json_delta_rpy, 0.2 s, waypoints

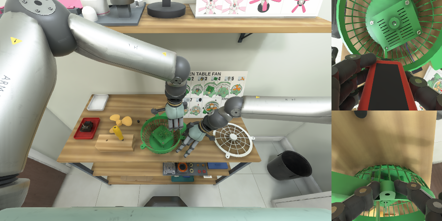R 451 -97 90, 10 47 -88, -98 22 1, 13, tips 0 -16 144, 23 86 142, 0 15 146, -23 78 145. L 484 -36 187, 3 0 -100, 98 19 3, 35, tips 0 26 144, 23 -22 146, 0 -27 146, -23 -26 146. Base. Head 0 50. Camera 134 -2 699, 64 0 -77, 0 -100 0

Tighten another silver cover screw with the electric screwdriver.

{"right": {"position": {"x": -0.7, "y": -0.2, "z": 0.8}, "rotation": {"roll": -0.1, "pitch": -0.2, "yaw": 0.2}, "grip": 0.00, "thumb": {"thumb_x": 0.0, "thumb_y": 27.7, "thumb_z": -14.9}, "index": {"index_x": 0.0, "index_y": -0.9, "index_z": 0.4}, "middle": {"middle_x": 0.0, "middle_y": -42.9, "middle_z": -30.0}, "ring": {"ring_x": 0.0, "ring_y": -0.1, "ring_z": 0.1}}, "left": {"position": {"x": 2.8, "y": 4.4, "z": 15.4}, "rotation": {"roll": 0.2, "pitch": 0.4, "yaw": -0.6}, "grip": 0.16, "thumb": {"thumb_x": 0.0, "thumb_y": -42.1, "thumb_z": -24.0}, "index": {"index_x": 0.0, "index_y": 22.3, "index_z": -8.3}, "middle": {"middle_x": 0.0, "middle_y": 25.2, "middle_z": -8.6}, "ring": {"ring_x": 0.0, "ring_y": 25.7, "ring_z": -9.4}}, "base": {"forward": 0.0, "left": 0.2, "turn_left": 0.0}}
